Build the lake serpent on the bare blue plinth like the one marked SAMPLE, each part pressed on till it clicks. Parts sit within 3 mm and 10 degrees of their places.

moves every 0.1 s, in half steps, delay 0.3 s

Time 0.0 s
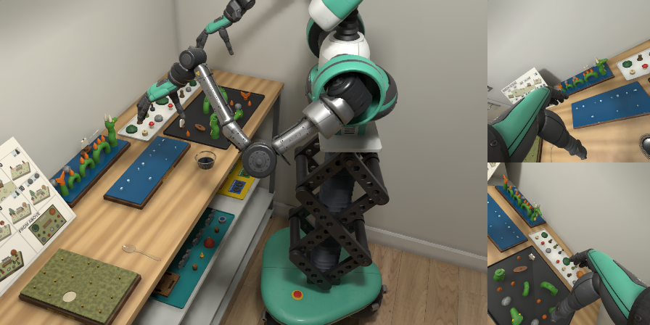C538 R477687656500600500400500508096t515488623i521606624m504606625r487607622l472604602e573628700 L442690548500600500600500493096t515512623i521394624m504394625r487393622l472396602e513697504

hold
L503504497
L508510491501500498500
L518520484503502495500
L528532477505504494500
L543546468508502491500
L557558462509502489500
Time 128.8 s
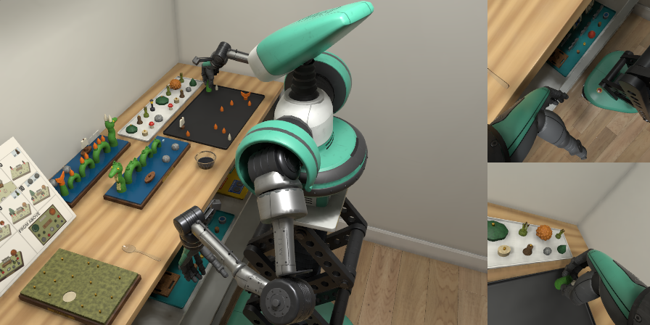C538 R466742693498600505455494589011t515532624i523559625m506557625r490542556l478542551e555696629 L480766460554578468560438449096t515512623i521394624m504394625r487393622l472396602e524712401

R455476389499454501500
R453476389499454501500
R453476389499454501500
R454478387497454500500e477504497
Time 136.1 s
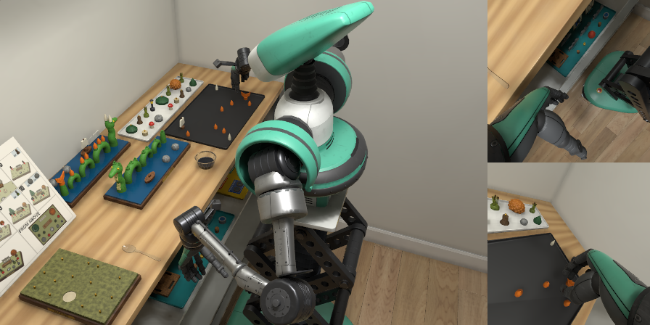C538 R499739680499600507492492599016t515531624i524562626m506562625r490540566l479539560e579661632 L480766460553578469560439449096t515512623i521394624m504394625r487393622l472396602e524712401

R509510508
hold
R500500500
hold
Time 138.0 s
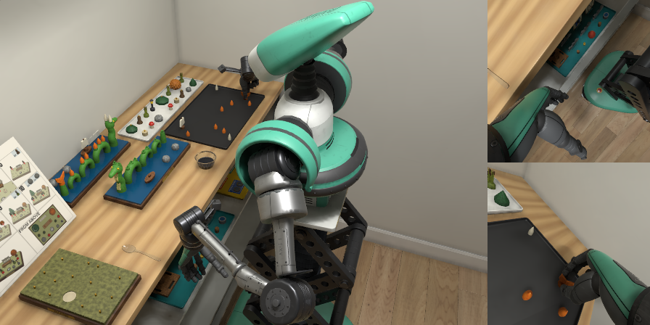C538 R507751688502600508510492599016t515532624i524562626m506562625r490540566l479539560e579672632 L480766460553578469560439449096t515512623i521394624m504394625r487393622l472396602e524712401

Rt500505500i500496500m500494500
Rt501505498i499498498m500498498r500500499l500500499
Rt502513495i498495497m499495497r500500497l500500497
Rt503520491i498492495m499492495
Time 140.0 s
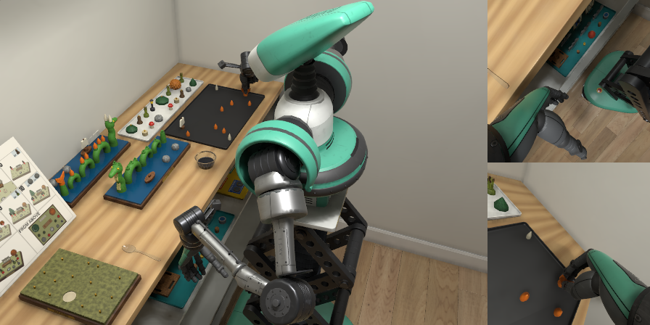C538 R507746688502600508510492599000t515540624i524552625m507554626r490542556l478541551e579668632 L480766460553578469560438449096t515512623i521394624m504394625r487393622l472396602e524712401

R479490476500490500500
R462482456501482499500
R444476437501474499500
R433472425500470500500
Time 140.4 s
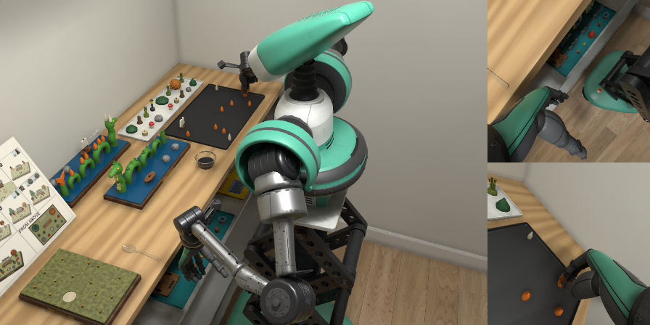C538 R506746687501600508509492599000t515540624i524552625m506554625r490543556l478542551e579668632 L480766460553578469560438449096t515512623i521394624m504394625r487393622l472396602e524712401

R426470418499468499500
R423472416499466499500
R423474416500466500500e475560497
R425476414500464500500
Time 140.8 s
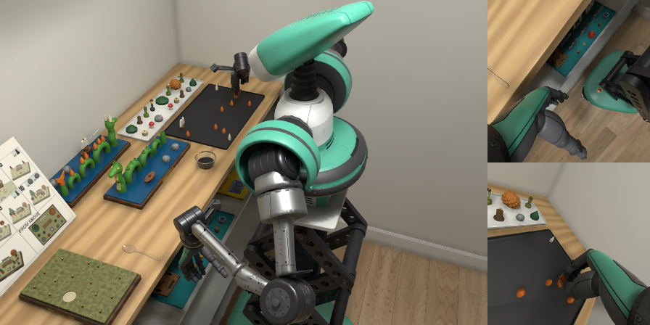C538 R494741675501600508491492599000t515540624i524552625m506554625r490543556l478542551e578671632 L480766460553578469560438449096t515512623i521394624m504394625r487393622l472396602e524712401

R423478413500464500500
R422482414500466500500
R422484414500466500500
R422486414500464500500
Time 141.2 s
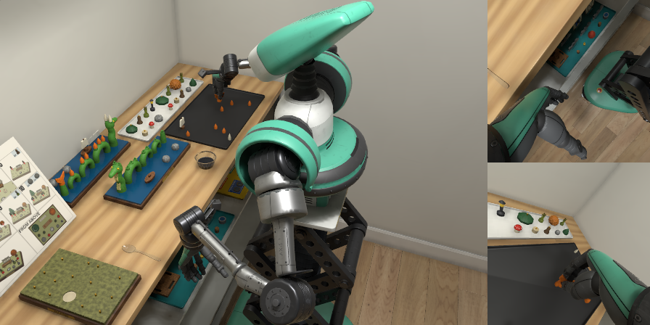C538 R480736658500600508469492595000t515540624i524552625m506554625r490543556l478542551e573685632 L480766460553578468560438449096t515512623i521394624m504394625r487393622l472396602e524712401

R422488414500464500500t503519492i496489495
R422488414500466500500
R423490413500466500500
R423494413500464500500e428518476
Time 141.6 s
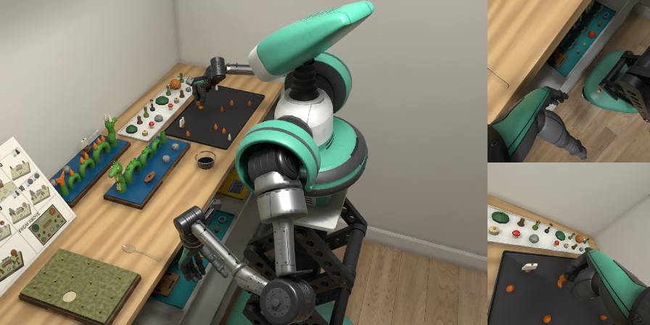C538 R460731637498600508442492581000t515540624i524552625m506554625r490543556l478542551e559698629 L480766460553578468560438449096t515512623i521394624m504394625r487393622l472396602e524712401

R423498416500466500500e432512475
R432500424500470500500
R443502435499474501500
R462504456499482501500
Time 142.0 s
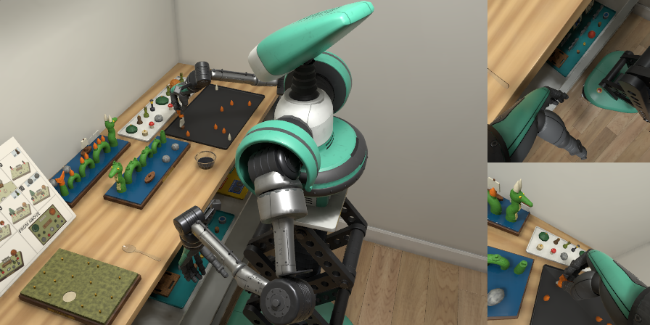C538 R443730618497600508422493563000t515540624i523553625m506554625r490543556l478542551e543704623 L480766460553578468560438449096t515512623i521394624m504394625r487393622l472396602e524712401

R479504476500490503500
R493504490
R499500499500498500500
hold
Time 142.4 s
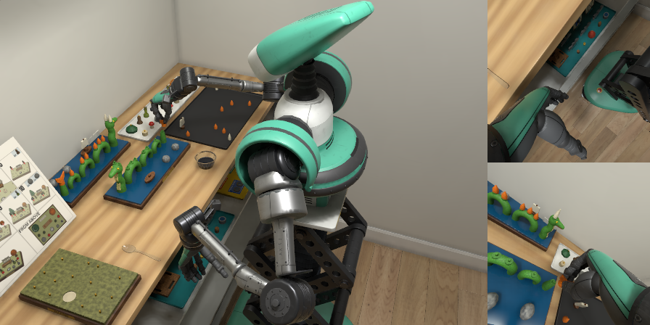C538 R431730604496600508412493548000t515540624i523553625m506554625r490543556l478542551e531706618 L480766460554578468560438449096t515512623i521394624m504394625r487393622l472396602e524712401

hold
R501506501499498501500
R500512503496494501500
R500516503497494500500
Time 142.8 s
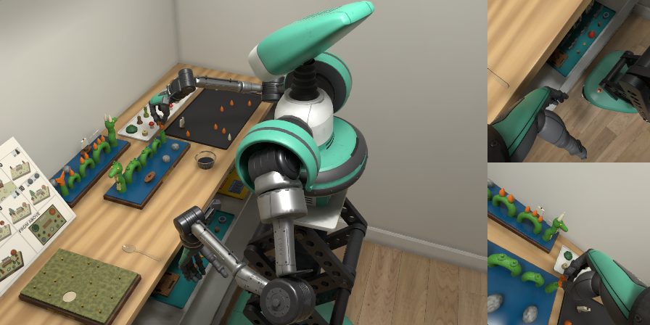C538 R429730602496600508411493545000t515540624i523553625m506554625r490543556l478542551e531706617 L480766460553578469560439449096t515512623i521394624m504394625r487393622l472396602e524712401

R500518500499496499500
R500520500
R500516500
R500514500
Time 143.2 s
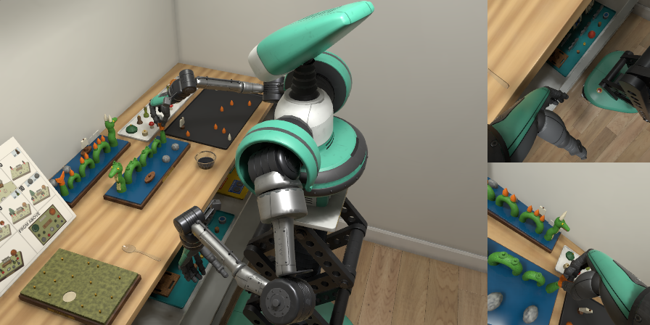C538 R429732603495600506409493542000t515540624i523553625m506554625r490543556l478542551e532707618 L480766460553578469560439449096t515512623i521394624m504394625r487393622l472396602e524712401

R501512501
R501512501
R500512503
hold
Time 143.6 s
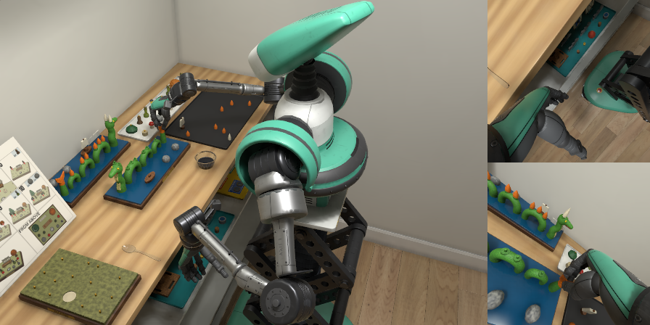C538 R429735603496600506409494541000t514539624i523552625m506554625r490543556l478542551e533708617 L480766460553578469560439449096t515512623i521394624m504394625r487393622l472396602e524712401

Rm500493497
R500504503
R500498503
R499496501
R500494500
hold
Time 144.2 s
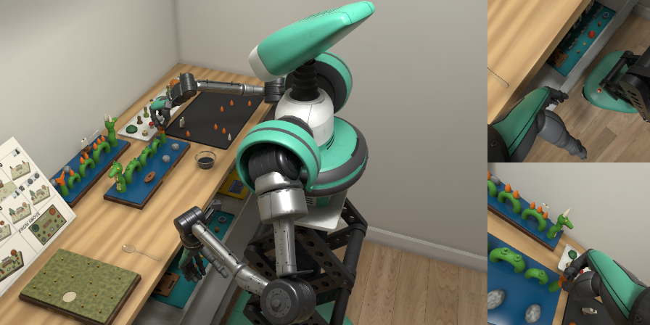C538 R429736603495600506409493541000t515539624i523552625m507554625r490543556l478542551e533708617 L480766460553578469560439449096t515512623i521394624m504394625r487393622l472396602e524712401

hold
R501498501t501514495i499492497m499494497
R501500501t500505498i500497499m500498499
Rt500499500i500501500m500501500
Rt500499500i499501500m500501500
R500500500t500499500i499502500m500502500
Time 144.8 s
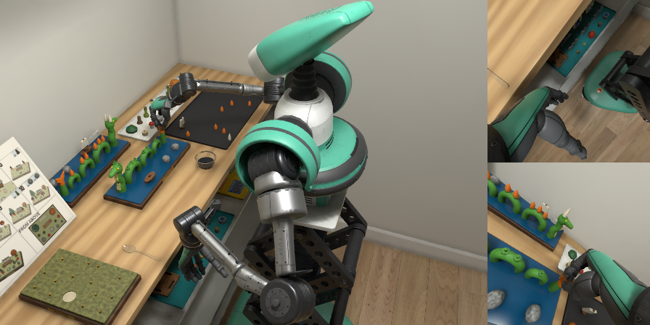C538 R429735603496600506409494541000t515539624i523553625m507554625r490543556l478542551e533708617 L480766460554578469560438449096t515512623i521394624m504394625r487393622l472396602e524712401

Rt500498500i499502500m500502500
Rt500498500i500503500m500503500
Rt500498500i500502500
R500502500
hold
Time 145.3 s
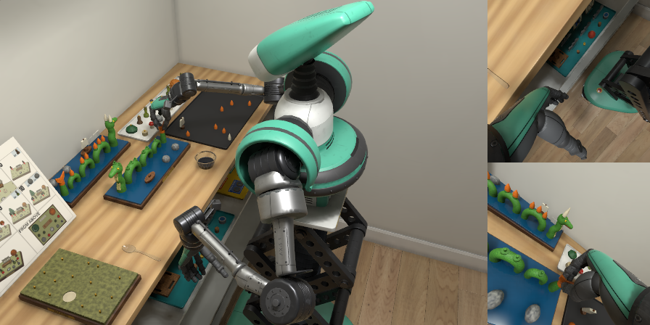C538 R429735603496600506409494541005t515536624i522556626m507557625r490543556l478542551e533708617 L480766460553578469560438449096t515512623i521394624m504394625r487393622l472396602e524712401

hold
hold
R500494500
R500484500
R500466500i500501500r500499501l500499501
